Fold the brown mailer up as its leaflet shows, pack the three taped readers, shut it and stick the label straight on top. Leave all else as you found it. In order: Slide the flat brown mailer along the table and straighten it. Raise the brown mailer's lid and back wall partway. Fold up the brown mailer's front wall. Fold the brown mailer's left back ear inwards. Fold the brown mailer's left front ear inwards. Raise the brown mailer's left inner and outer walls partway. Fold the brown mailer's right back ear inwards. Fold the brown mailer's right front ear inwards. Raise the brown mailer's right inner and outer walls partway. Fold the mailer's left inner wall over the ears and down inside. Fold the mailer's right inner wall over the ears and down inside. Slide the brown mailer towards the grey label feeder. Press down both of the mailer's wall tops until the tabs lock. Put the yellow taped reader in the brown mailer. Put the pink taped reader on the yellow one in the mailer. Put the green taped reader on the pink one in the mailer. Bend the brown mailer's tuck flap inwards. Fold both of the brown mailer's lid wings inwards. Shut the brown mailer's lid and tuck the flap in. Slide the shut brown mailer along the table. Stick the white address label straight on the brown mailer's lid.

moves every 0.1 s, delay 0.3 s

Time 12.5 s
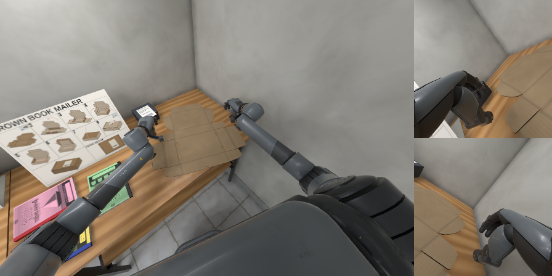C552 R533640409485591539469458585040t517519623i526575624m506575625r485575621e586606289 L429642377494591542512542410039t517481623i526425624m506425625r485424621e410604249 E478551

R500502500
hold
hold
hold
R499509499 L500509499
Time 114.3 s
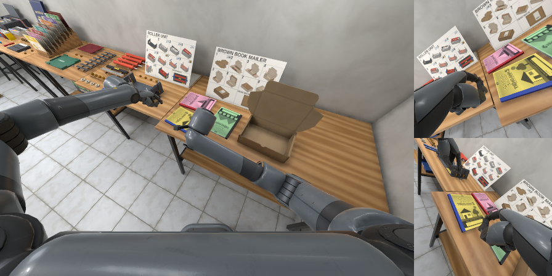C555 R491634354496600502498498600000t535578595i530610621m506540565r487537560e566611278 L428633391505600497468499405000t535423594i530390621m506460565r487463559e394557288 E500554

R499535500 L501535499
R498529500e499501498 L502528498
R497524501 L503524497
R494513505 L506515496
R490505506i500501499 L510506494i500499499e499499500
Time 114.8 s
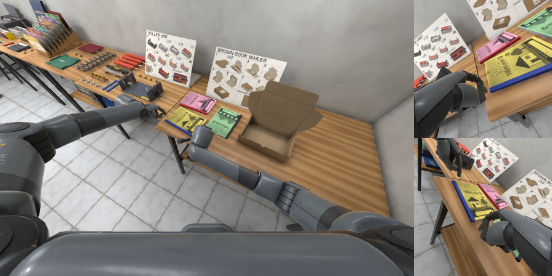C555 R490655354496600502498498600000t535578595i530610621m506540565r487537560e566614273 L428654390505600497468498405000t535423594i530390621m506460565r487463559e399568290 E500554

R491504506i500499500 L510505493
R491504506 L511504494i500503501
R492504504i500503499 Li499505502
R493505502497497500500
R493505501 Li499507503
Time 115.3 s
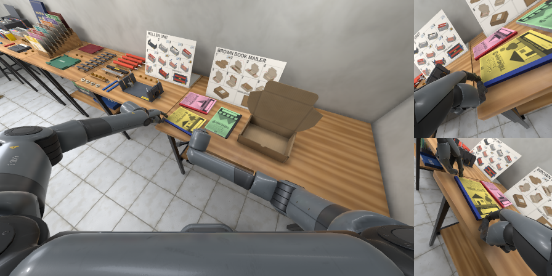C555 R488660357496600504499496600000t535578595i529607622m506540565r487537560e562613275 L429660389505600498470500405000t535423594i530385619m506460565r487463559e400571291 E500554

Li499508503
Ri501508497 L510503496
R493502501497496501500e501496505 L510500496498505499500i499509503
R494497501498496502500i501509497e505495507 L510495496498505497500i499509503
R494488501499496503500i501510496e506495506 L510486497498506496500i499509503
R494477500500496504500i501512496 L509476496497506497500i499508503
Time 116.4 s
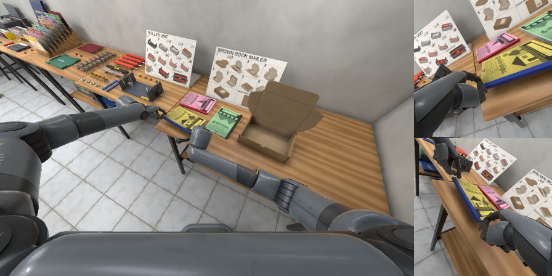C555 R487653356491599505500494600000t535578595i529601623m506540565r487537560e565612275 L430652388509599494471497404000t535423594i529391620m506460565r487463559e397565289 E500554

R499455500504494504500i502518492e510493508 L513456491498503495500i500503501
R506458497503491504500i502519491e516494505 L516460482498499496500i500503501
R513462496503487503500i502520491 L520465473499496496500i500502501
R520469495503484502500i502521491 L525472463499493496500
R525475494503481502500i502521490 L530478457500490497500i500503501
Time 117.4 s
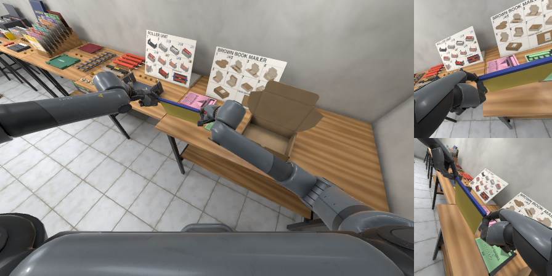C555 R502619354481598509477487596000t535578595i529608621m506540565r487537560e585607274 L438616370521598496497497400000t535422594i530388620m506460565r487463559e382546272 E500554

R519489495502479501500 L539491458502491498500
R513489496502481501500 L535492464501493499500
R507491496502484501500 L531493472501495499500
R502493497501487501500 L525495480501499499500
R498494497501490502500 L519496486501502499500
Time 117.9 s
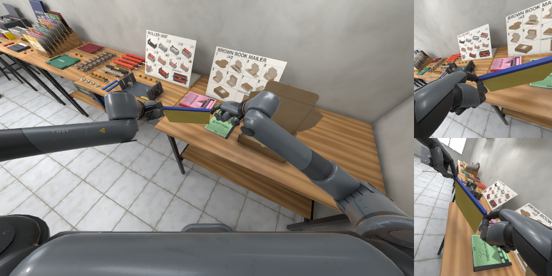C555 R519615353479598506449484584000t535578595i530611620m506540565r487537560e603598269 L452612349522597507529500404000t535422594i530388620m506460565r487463559e379546266 E500554

R494496496501492501500 L515497492
Ri502518491
Li499508502
hold
Ri502519489 Li499509503
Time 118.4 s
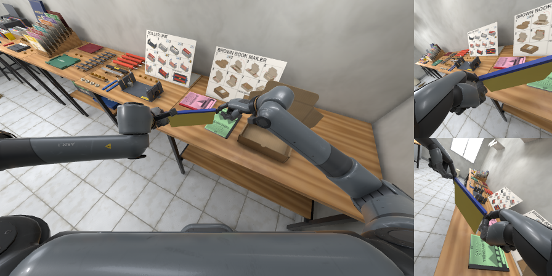C555 R524613353479598505438483577000t535578595i530611620m506540565r487537560e608593267 L459610340520597511541501409000t535422594i530388620m506460565r487463559e381550269 E500554

Ri502517490 B500500497
B502500487
B504500473
R491497496 B506500459
R492498496i502516490 L513498500i499508502 B507500448
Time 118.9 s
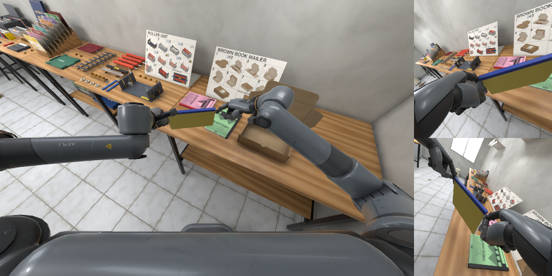C555 R525613353479598505438483577000t535578595i530612621m506540565r487537560e608593267 L459611340520597510541501409000t535422594i530390620m506460565r487463559e381550269 E500554

B508500439
L512497499 B509499432
R491497494i502516490 B510499427
R491497495i502517491 B510499424
R491497496500495502500i502516492 L511497499 B510499425
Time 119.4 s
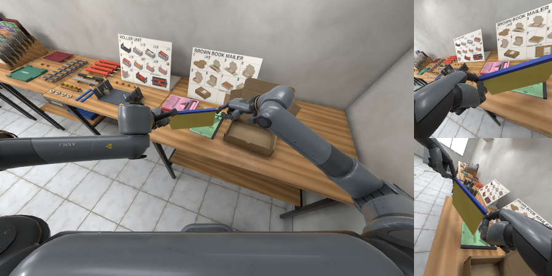C555 R525613353479598504438483577000t535578595i530610621m506540565r487537560e608593267 L460611340520597510541501409000t535422594i529392621m506460565r487463559e381550269 E500554

Ri502517492 B510499427
Ri502516492 B510499433
B509499440
Ri502516492 B507500450
Li499506502 B505500462
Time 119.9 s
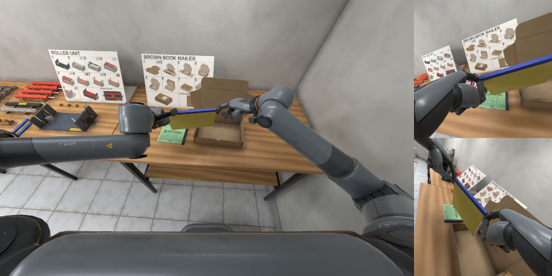C555 R525613353478597504438483577000t535578595i529609620m506540565r487537560e608593267 L460610340520597510541501409000t535422594i529392621m506460565r487463559e381550269 E500554

Ri502516493 L509497497i499505502 B504500475
R489497495 L508497497 B502500488
R488498495 Li500505502
Ri502517492 Li500505502
Ri502518491
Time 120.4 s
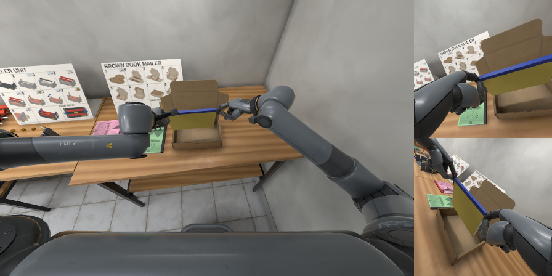C555 R525613353478597504438483577000t535578595i529609620m506540565r487537560e608593267 L460610340520597510541501409000t535422594i529391621m506460565r487463559e381550269 E500554

Ri502519491
Ri502519490 L510498498
Ri502520490 Li499507503
R490497496
hold
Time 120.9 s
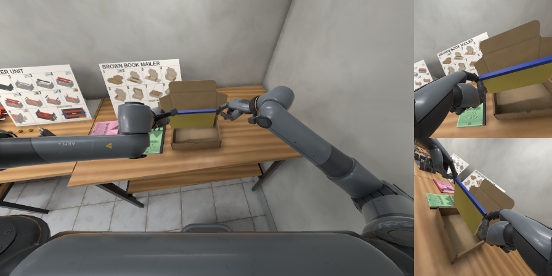C555 R524613352478597504438483577000t535578595i529608621m506540565r487537560e608594267 L460610340520597510541501409000t535422594i530389620m506460565r487463559e381550269 E500554

hold
R490497496501494501500 Li499509503
hold
R490500499 L511500503i499507503
R491504505501495500500 L511505510i499507503
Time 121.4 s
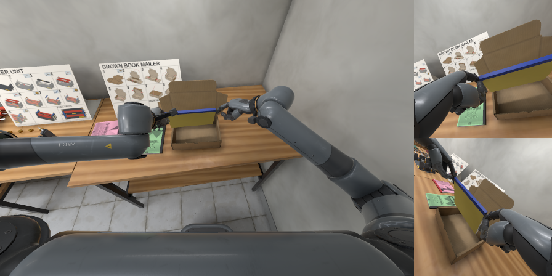C555 R524613353478597504439483577000t535578595i530611620m506540565r487537560e608594267 L459610340520597510541501409000t535422594i530388620m506460565r487463559e381550269 E500554

R492509512501496500500 L512510519501509499500
R492513519500497500500 L513514527501510499500i499508502
R493516522500497501500 L513516530501510499500i499509502
R493516522501497501500 L513516530501509499500i499508502
R492518516i502516491 L513517523501509499500i499506502
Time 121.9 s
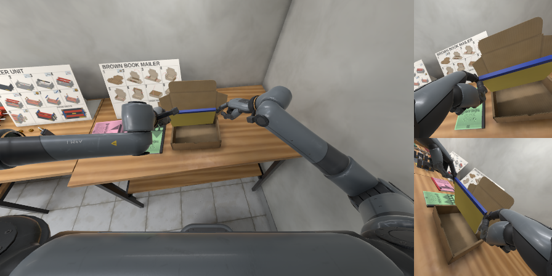C555 R525615357479598505439483577000t535578595i530612620m506540565r487537560e607594269 L459613345520597510540501408000t535422594i530389621m506460565r487463559e382552272 E500554

R491520508501496501500 L513519513
R490519501 L512520504e506510506
R489518497 L512518499
R489515493i502515491 L511514495i500505502
R489511488 L511511490
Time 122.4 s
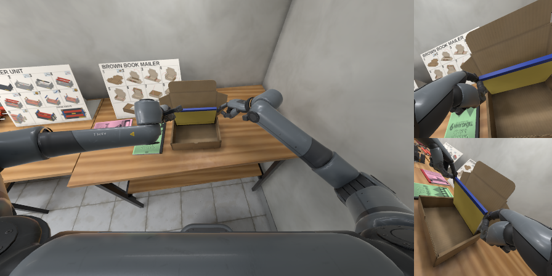C555 R526626367479598505442484580000t535578595i530612620m506540565r487537560e601596273 L460624358521597509536501407000t535422594i529391621m506460565r487463559e387560278 E500554

R489508482 L511508485
R490507476 L511506480
R491511475500496501500i502515492 L511509479500508499500
R491516477 L510514481500508499500i499506502
R491518480500496500500i502514492 L509517483
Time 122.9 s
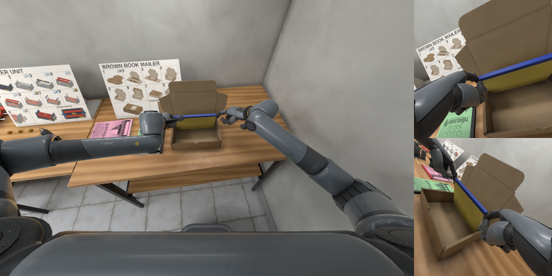C555 R526635365479598506442483580000t535578595i530612619m506540565r487537560e601599269 L460633355521597509536501407000t535422594i530390621m506460565r487463559e387564277 E500554

R492517483 L509516485
R492513486 L509512488e499502498
R492508489i502513493 L509507491
R492503493i501512494 L509503494i499507502
R492500495
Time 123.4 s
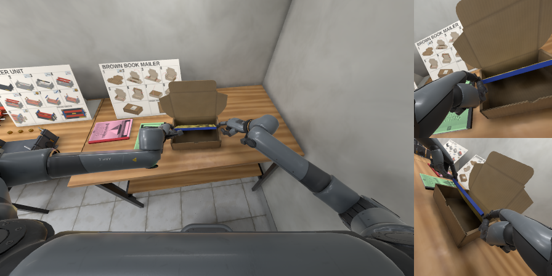C555 R527643355479598506443482580000t535578595i530613618m506540565r487537560e603603259 L460641346521597509534502406000t535422594i530389621m506460565r487463559e385568272 E500554

Ri501511495
hold
Ri501511496
R492498498i501511496
R492498500i501510495 L509497501
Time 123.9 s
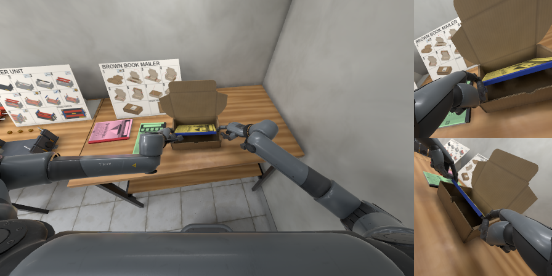C555 R527646352479598506442483580000t535578595i530613618m506540565r487537560e603604257 L460644344521597509534501406000t535422594i529390621m506460565r487463559e385568272 E500554

R492498502i501511494 L509497503
R492498504500495500500 L510497504
R492498504i501511495 L510497503501504499500i500505501
R492498503 L509497502
R492498501500496501500i501511495 L509497501
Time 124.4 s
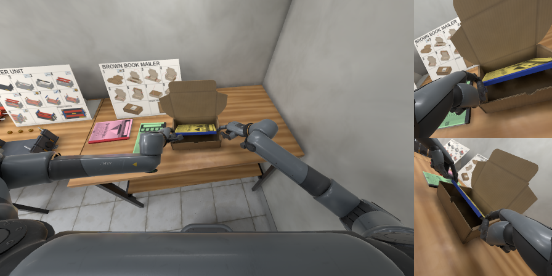C555 R527646353479598506442483580000t535578595i530611620m506540565r487537560e603604258 L460644345521597509534501406000t535422594i529391621m506460565r487463559e385568272 E500554

Li500506502
Ri502512494
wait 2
R494498498 L507497500
R495498498i502513493 L506497499
R497498498 L504497499
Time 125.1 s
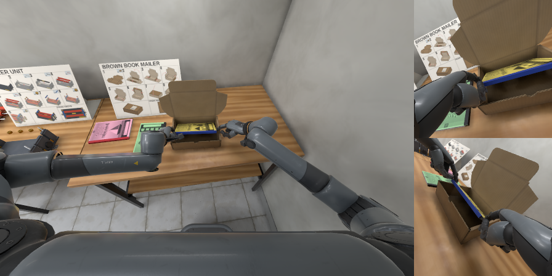C555 R527646355479598506441483579000t535578595i529610621m506540565r487537560e603603260 L460644346521597509534502406000t535422594i529391621m506460565r487463559e386569273 E500554

R498498498 L503497499500504499500
R499497499i501508496 L501497499
R501495499i501508496 L498495499
R506485500 L494486500i500502501
R509475498i500502499 L490475499
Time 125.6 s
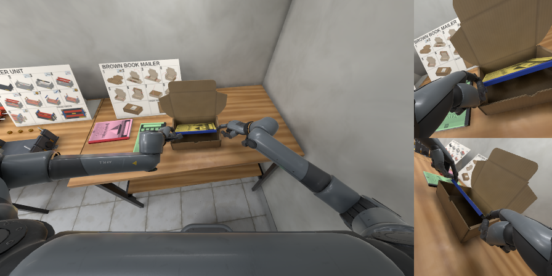C555 R527646355479598505440483578000t535578595i530615618m506540565r487537560e603602260 L460644346522597509533501406000t535422594i529393621m506460565r487463559e385568272 E500554

R504470487500502499500i499492504 L488470494500504501500i501496499
R496471475499506498500i499490505 L490472489499506502500i501495498
R491480471499508498500i499491504 L491481488499506502500
R490490472499508498500 L492492488499506502500i500497499
R490497473498508498500 L493498489499506502500
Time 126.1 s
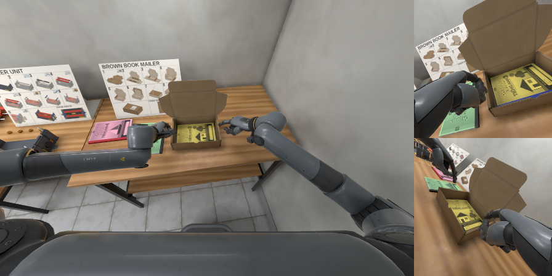C555 R530636351479598506441483579000t535578595i530617618m506540565r487537560e607599258 L455634344522597508528501404000t535422594i529394622m506460565r487463559e381561268 E500554

R490498471498508498500 L492499489499506502500
R484499463498511498500 L488499488499509503500
R478498458497515497500 L484499489499511504500
R472498471497517496500 L481501504499512504500
R469499491497516496500 L479502523499512504500
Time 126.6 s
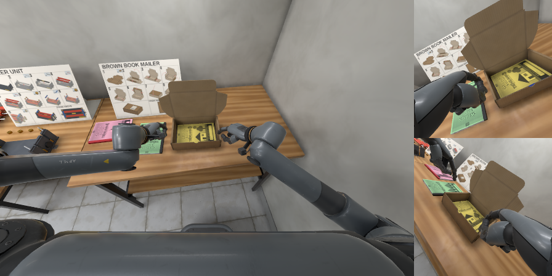C555 R524631335484599506454487588000t535578595i530610620m506540565r487537560e606604248 L451630337518598504516501401000t535422594i530390620m506460565r487463559e378552261 E500554

R473501507497512497500 L482502532499509503500
R481501515498508498500 L487502531500506502500e504498512
R485501515499506499500 L490501528500505502500
R485500514499506499500 L491500526500505502500
R485500515499506499500 L490500526500505502500
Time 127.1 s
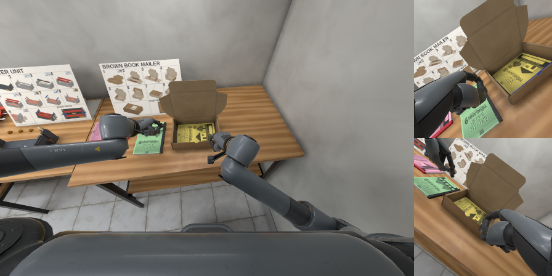C555 R511631327491599505479494598000t535578595i530610620m506540565r487537560e590615248 L441630345512599499497499400000t535422594i530390620m506460565r487463559e377547259 E500554

R484501516499506499500 L489501527501504502500
R484501517499506499500 L490502527501504502500
R484500517499506499500 L490502527500505502500
R483500518499507499500 L490500529500505502500
R483501518499507499500 L490500530501505502500
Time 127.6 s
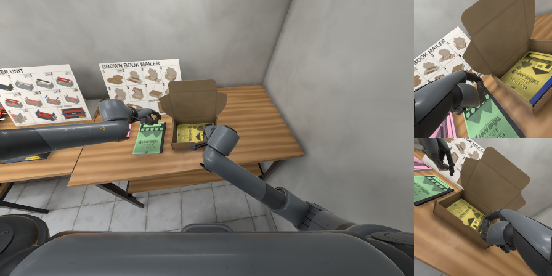C555 R502631336493600503491496600000t535578595i530610620m506540565r487537560e578617259 L435631360509600498488499401000t535422594i530390620m506460565r487463559e380548267 E500554

R486501515499505499500 L491501525501504502500
R490500510499503499500 L494501516500503501500
R495499504 L497499508
R499499500500501500500
L500499499
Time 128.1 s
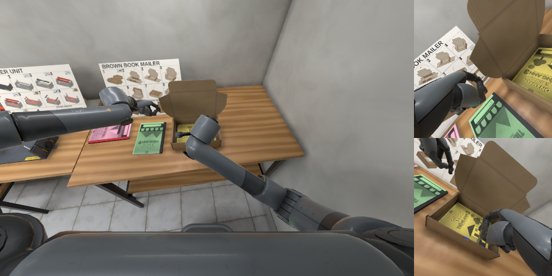C555 R494631344496600501502499600000t535578595i530610620m506540565r487537560e565616268 L430631374506600498479499402000t535422594i530390620m506460565r487463559e385549276 E500554

hold
B500500501
B503500507
B508500519
B514500534
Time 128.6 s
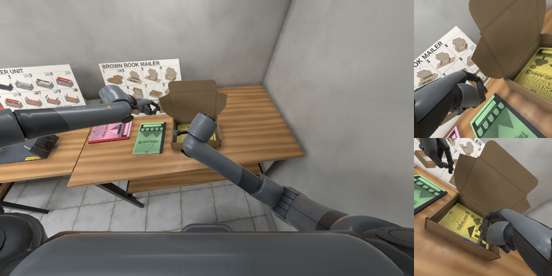C555 R493631345496600501503499600000t535578595i530610620m506540565r487537560e563616270 L429631375505600498478499402000t535422594i530390620m506460565r487463559e385549277 E500554

R498501502 L498502501 B519501546
L497502501 B524501557
B527502564
R499500500 L499500500 B529502569
B531502573
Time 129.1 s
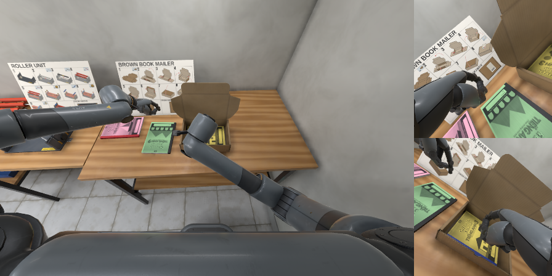C555 R493631345496600501503499600000t535578595i530610620m506540565r487537560e564616267 L429631375505600498478499402000t535422594i530390620m506460565r487463559e386549279 E500554

B532502574
L500500500500499500500 B532502574
R499500500 B530502570
B527502564
B523502555
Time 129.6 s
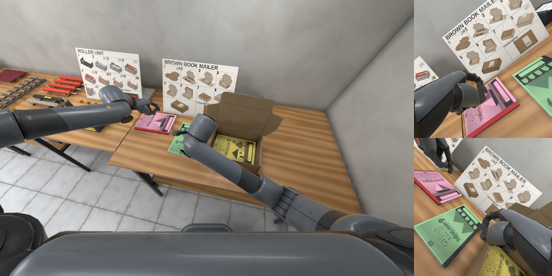C555 R493631345496600501503499600000t535578595i530610620m506540565r487537560e564615266 L429631375505600498478499402000t535422594i530390620m506460565r487463559e387549279 E500554

R501499498 B519501544
B514501531
R502500499 L502499500 B509501519
hold
R502499499 L502499499500501501500
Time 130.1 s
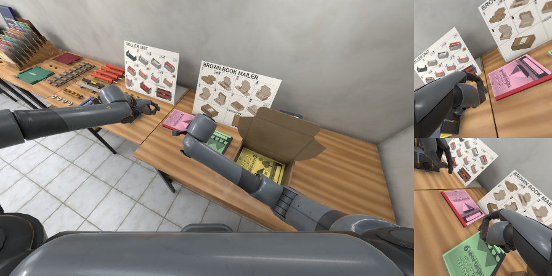C555 R493631345496600501503499600000t535578595i530610620m506540565r487537560e564615268 L429631375506600498479499402000t535422594i530390620m506460565r487463559e386549277 E500554

L502499499
hold
hold
R500502501 L500502501 B500500500
R501509502e507498502 L501510502
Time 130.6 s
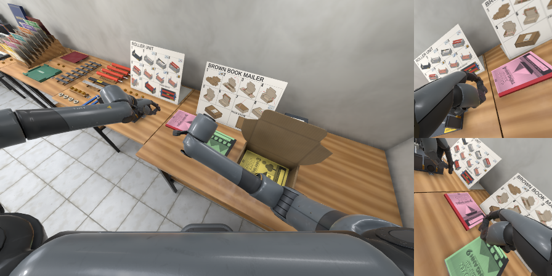C555 R493631345496600501503499600000t535578595i530610620m506540565r487537560e563616270 L429631375505600498478499402000t535422594i530390620m506460565r487463559e385549278 E500554

R503519503e510498501 L502519503500500499500
R505530506 L504530505
R504537508500499500500 L504537507
R504539508 L504539506
R503535507 L504535505
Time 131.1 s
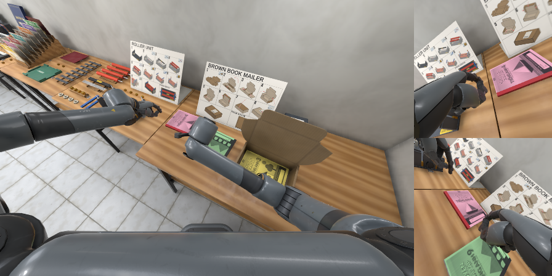C555 R494637346496600501503499600000t535578595i530610620m506540565r487537560e565615270 L430637376505600498478499402000t535422594i530390620m506460565r487463559e386552279 E500554

R501529504 L504529503
R499523502 L503523500
R497518501 L503518498
R495514502e498499503 L505514498
R493508504e498497508 L507508496
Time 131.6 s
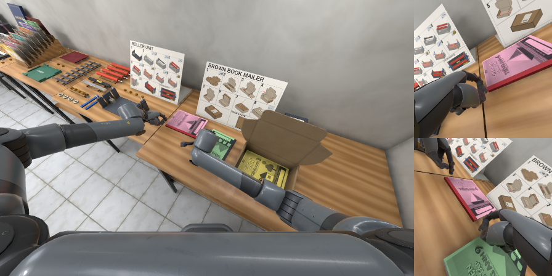C555 R495656350497600501502499600000t535578595i530610620m506540565r487537560e567616267 L432656379506600497478499402000t535422594i530390620m506460565r487463559e392564284 E500554

R492503505e497496510 L510505494500500500500
R492503504e495497508 L511505495i500502501
R490504504 L513504495i500504502
hold
Li499506502
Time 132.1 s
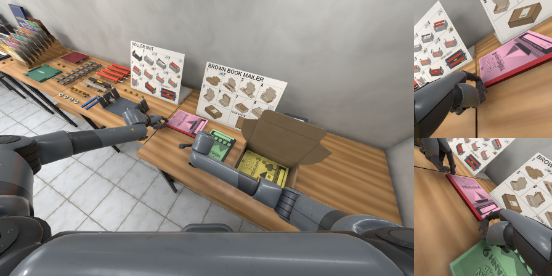C555 R493660352497600503504497600000t535578595i529608621m506540565r487537560e565616270 L433660378505600499480500402000t535422594i530387619m506460565r487463559e393570284 E500554

Ri501506498 Li499507503
Ri501507498 Li499507503
R492504501 Li499508503
R492500501497496502500i501508497 L511500497498505498500
R493496501498496503500 L511495497497505497500i499509503
R493486501499495504500i501509497 L511485497497506496500i499509503
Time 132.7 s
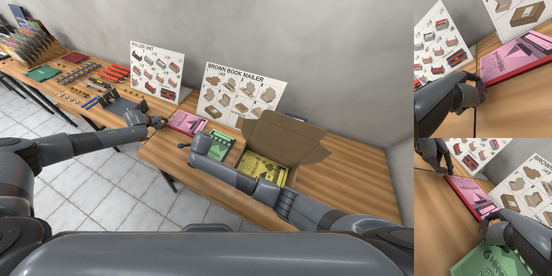C555 R492660353497600504506496600000t535578595i529605622m506540565r487537560e564615271 L434660378505600499483500401000t535422594i530386619m506460565r487463559e393571283 E500554

R493475500500495504500i501510496 L510475496498506496500i499509503e495475503
R493465499501496504500 L510466495499505495500e494471503
R493461500502496504500i502515494 L511463495498505495500
R494457501502496505500 L510459497498505495500i500505502
R494455501502496505500i502514495 L511457497498506495500
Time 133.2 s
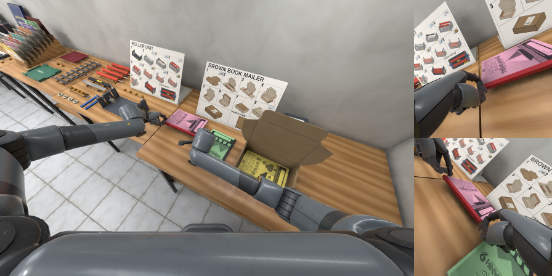C555 R492654352492600504506497600000t535578595i529603623m506540565r487537560e566616269 L434653377510599496483498401000t535422594i529391621m506460565r487463559e391565283 E500554

R495453499503495504500i502515494e504494509 L512455493498505495500i500504501
R497453495503494504500e506494509 L513454488498504495500i500504501
R502455490503492504500i502515493 L517457479499502496500i500504501
R506458486503490504500i502515493 L520461470499500496500i500504501
R511463481503488503500i502516493 L523467462500499496500i500504502
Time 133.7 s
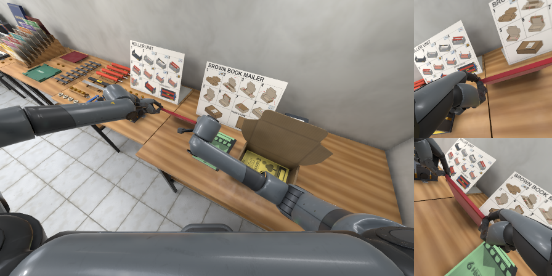C555 R493632351486599507506494600000t535578595i529606622m506540565r487537560e567614271 L434630377517598494484496401000t535422594i529391621m506460565r487463559e387550280 E500554

R514471478502487501500i502517492 L526475458500498497500
R512479479502488501500i502517492 L525483460500499498500
R508484483502489501500 L523487466500500498500
R503489488501490501500 L520492475500502499500
R499492493 L517495483500504499500
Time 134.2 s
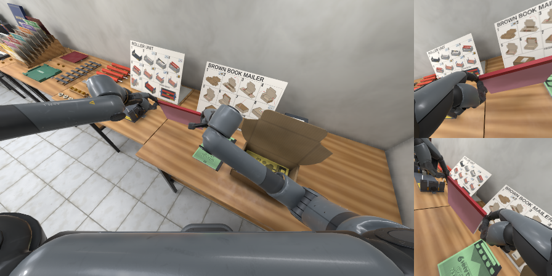C555 R501615343482598509495490599000t535578595i529609621m506540565r487537560e575614269 L440612361522597496496497400000t535422594i530388620m506460565r487463559e381540268 E500554

R496495496 L515498489i499508503
hold
R493498499501494500500
Ri501513493
Ri501512493 B500500499
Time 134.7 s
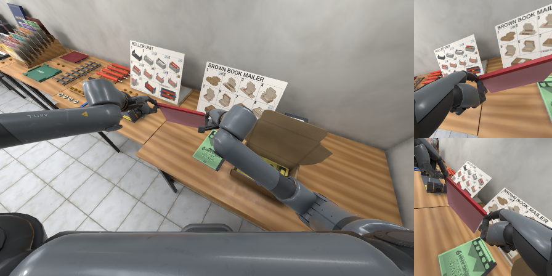C555 R505611338481598508490490599000t535578595i530611620m506540565r487537560e580614265 L443609353522597498502498400000t535422594i530388620m506460565r487463559e378538261 E500554

R492497498500494501500 Li499508503 B496500492
Ri501512494 B490500479
R494497498i501512495 Li499508502 B482501464
L514497494 B476501451
L515497494i499508502 B470502441
